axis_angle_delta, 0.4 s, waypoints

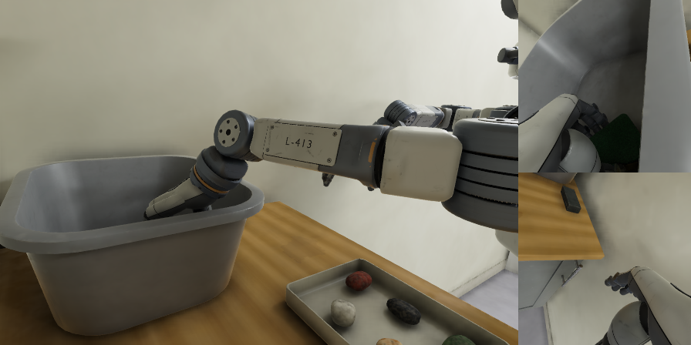R 369 -262 68, 0 0 -100, 100 0 0, 96, tips 15 -12 123, 21 106 124, 4 106 125, -13 107 122, -28 104 102. L 648 172 41, -1 3 -100, -99 14 1, 45, tips 16 -10 125, 21 -70 126, 4 -70 125, -13 -66 122, -28 -66 109. Camera 451 561 290, 20 -95 -25, -97 -22 6

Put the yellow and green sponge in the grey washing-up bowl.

right position: 0.0 0.0 0.0; thumb: 0.0 0.0 0.0
left position: 0.0 0.0 0.0; rotation: -0.68 -0.21 -0.71 0.6; gripper: 5.9; thumb: -0.1 0.4 0.0; index: 0.0 -1.5 0.1; middle: 0.0 -1.6 0.1; ring: 0.0 -1.8 0.0; little: -0.1 -1.8 0.1
